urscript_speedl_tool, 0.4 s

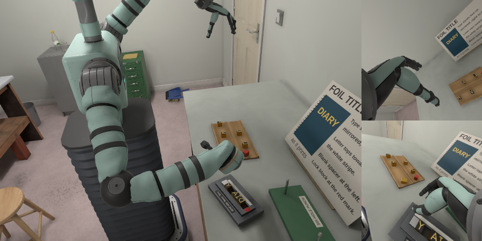R 107 611 604, -25 91 34, 83 2 55, 17, tips 12 19 104, 12 61 105, 6 36 61. L 127 244 921, 0 100 0, -98 0 -22, 81, tips 13 10 103, 18 -89 104, 3 -90 105. Base. Camera 1554, -6 56 83, 100 10 0

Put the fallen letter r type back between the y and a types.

speedl(in_tool([0.077, 0.071, 0.020, 0.09, -0.97, -0.36]), a=5) # right
rq_move(201) # right
set_thumb([0.000, 0.000, 0.000]) # right
set_index([0.000, 0.000, 0.000]) # right
set_middle([-0.002, 0.000, 0.001]) # right
speedl(in_tool([0.000, 0.000, 0.000, 0.00, 0.00, 0.00]), a=5) # left
rq_move(0) # left
set_thumb([0.000, 0.000, 0.000]) # left
set_index([0.000, 0.000, 0.000]) # left
set_middle([0.000, 0.000, 0.000]) # left
set_base([0.000, 0.000, 0.000])
